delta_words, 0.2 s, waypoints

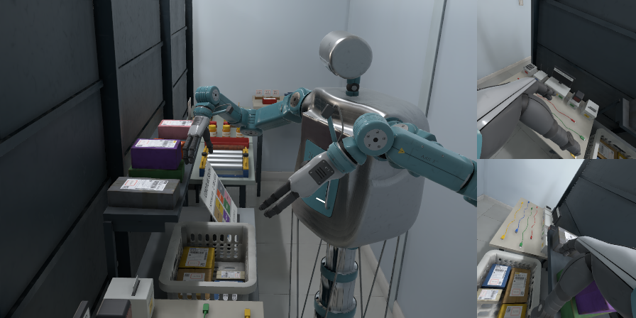R -119 535 1469, 9 99 -10, -46 -5 -88, 96, tips 15 -21 118, 21 114 119, 4 115 121. L 99 392 874, -42 63 66, 62 -34 71, 96, tips 15 12 123, 21 -106 124, 4 -106 125. Base. Camera 1751, 1 35 94, 100 -2 0

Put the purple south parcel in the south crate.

R left 41 up 39 near 1 tipaway 2 ccw 8 tipleft 2t500500499i500500500m500500500 L right 0 tipaway 0
